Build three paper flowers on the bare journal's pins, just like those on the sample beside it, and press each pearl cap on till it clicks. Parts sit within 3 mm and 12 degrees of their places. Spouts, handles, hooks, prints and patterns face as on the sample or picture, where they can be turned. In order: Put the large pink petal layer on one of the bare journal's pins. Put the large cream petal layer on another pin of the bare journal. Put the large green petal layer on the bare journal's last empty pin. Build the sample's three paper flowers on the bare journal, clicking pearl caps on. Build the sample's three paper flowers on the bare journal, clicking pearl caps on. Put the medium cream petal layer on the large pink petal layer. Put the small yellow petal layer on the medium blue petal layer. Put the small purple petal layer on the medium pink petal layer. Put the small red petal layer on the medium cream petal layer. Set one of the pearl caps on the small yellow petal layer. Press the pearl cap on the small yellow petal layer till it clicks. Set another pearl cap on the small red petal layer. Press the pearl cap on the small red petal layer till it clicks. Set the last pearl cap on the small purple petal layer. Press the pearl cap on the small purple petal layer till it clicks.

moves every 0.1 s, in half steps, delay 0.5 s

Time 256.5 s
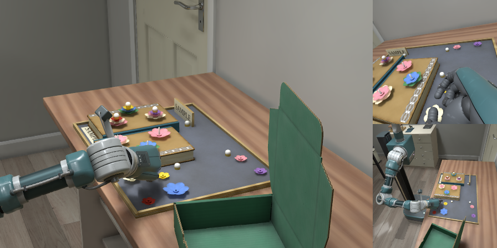C523 R470657566467562572591500541007t518531606i518563608m506543574r490540566l479539560e386646502

hold
hold
hold
hold
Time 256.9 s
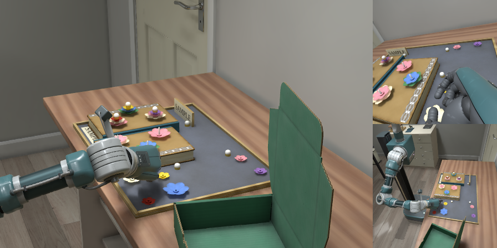C523 R470657566467562572591500541007t518531606i518563608m506543574r490540566l479539560e386646502

hold
R497498503494502498500t500503500i501496500
R497498503488506497500t500505500i501495500
R496498505479510498500i501495500
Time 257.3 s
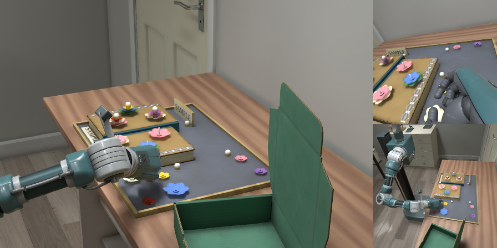C523 R470657566467562572591500541007t518531606i518563608m506543574r490540566l479539560e386646502

R496500505473514497500i500495500
R495500507467516495500i500495500
R495500507466518494500i500495500
R495500507466518494500t500502501i501495500
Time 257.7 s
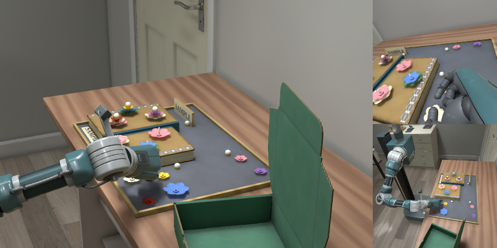C523 R470657566469564570591500541005t518532606i518561608m506543574r490540566l479539560e386646502

R495500507466518494500t500503500
R494502508466518494500t500503500
R496504509465518496500t500504500
R496504509465518496500t500504500
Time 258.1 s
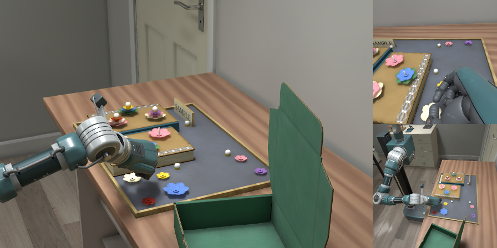C523 R470658566477577559595504531000t518536606i519555608m506543574r490540566l479539560e385641498

R497504507466516494500t500500499i500499499
R496504509466516494500t500502498i500497498m500500498r500500499l500500499
R496506509466518494500m500500497r500500497l500500497
R497506507467516495500m500500497
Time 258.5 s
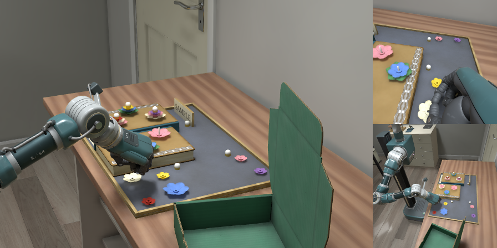C523 R470659567488590541598506517000t518539606i520552608m506543574r490540566l479539560e387636495

R497508507471514496500m500500497r500500497l500500497
R498506506479510498500m500500497r500501498l500501498
R498506504486506498500
R497506503r499501499
